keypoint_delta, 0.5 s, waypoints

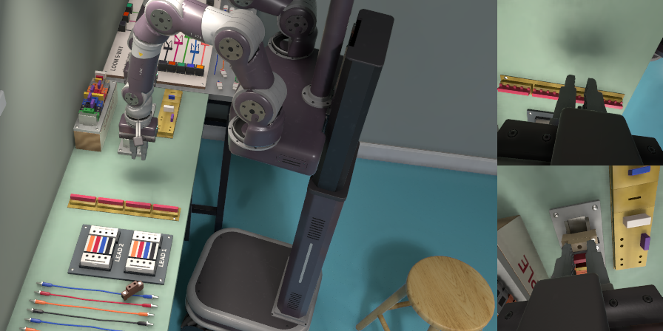R -193 1312 1513, 0 100 0, 100 0 -7, 19. L -164 1256 1221, 0 100 0, 100 0 -7, 15. Base. Camera 1378, 8 72 69, 99 -11 0

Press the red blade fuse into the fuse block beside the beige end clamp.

R501495500508500500489500502 L499500500501499501501499501 B500500500
